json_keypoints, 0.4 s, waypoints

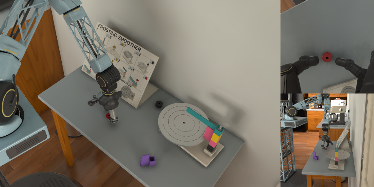R 519 12 819, 0 2 -100, 26 97 2, 44, tips 0 -35 158, 30 125 157, 0 32 160, -30 125 157. Base. Camera 16 -740 2026, 45 48 -76, 77 -64 6
{"arm": {"points": [518.7, 8.9, 938.5, 510.5, -19.2, 817.9, 526.8, 42.3, 819.2], "thumb": [0.0, -34.7, 157.8], "index": [30.3, 124.9, 156.7], "middle": [0.0, 32.3, 160.1], "ring": [-30.3, 125.1, 156.7]}, "base": [0.0, 0.0, 0.000]}

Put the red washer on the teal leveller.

{"arm": {"points": [518.6, 9.5, 922.1, 510.7, -18.8, 801.5, 527.1, 43.1, 802.9], "thumb": [0.0, -34.9, 157.9], "index": [30.3, 124.8, 156.8], "middle": [0.0, 32.4, 160.0], "ring": [-30.3, 125.0, 156.8]}, "base": [-0.2, 0.0, 0.000]}
